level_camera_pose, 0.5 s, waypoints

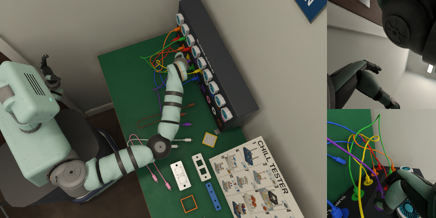R 109 943 539, 59 77 24, -37 -1 93, 3, tips 15 28 91, 15 49 92, 5 38 53. L -471 874 467, 68 -72 -13, 45 55 -71, 81, tips 13 10 103, 18 -89 104, 3 -90 105. Base. Camera 1875, 0 95 31, 100 0 0
R527736385559577524463499593003t500500500i500500500m500500500 L382719367568428487545555429081t500500500i500500500m500500500 B500500500

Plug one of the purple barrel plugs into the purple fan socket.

R530736386559577523464499593000t503522485i505479484
